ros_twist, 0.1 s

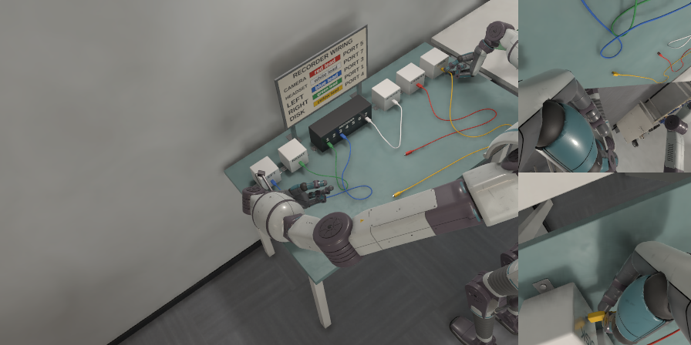R 761 -427 49, 70 64 -31, -44 4 -90, 0, tips 11 54 150, 24 71 156, 9 56 79. L 536 425 216, -49 -77 41, 18 37 91, 11, tips 21 -36 153, 23 -80 155, 9 -54 93. Base. Camera -248 924 1560, 58 -21 -79, -55 -81 -19

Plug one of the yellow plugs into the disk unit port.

right_twist: {linear: {x: 0.000, y: 0.000, z: 0.000}, angular: {x: 0.00, y: 0.00, z: 0.00}}
right_gripper: {position: 0.000}
right_thumb: {thumb_x: 0.000, thumb_y: 0.000, thumb_z: 0.000}
right_index: {index_x: 0.000, index_y: 0.000, index_z: 0.000}
right_middle: {middle_x: 0.000, middle_y: 0.000, middle_z: 0.000}
left_twist: {linear: {x: 0.000, y: 0.000, z: 0.000}, angular: {x: 0.00, y: 0.00, z: 0.00}}
left_gripper: {position: 0.011}
left_thumb: {thumb_x: 0.000, thumb_y: 0.000, thumb_z: 0.000}
left_index: {index_x: 0.000, index_y: 0.000, index_z: 0.000}
left_middle: {middle_x: 0.000, middle_y: 0.000, middle_z: 0.000}
cmd_vel: {linear: {x: 0.000, y: 0.000}, angular: {z: 0.00}}
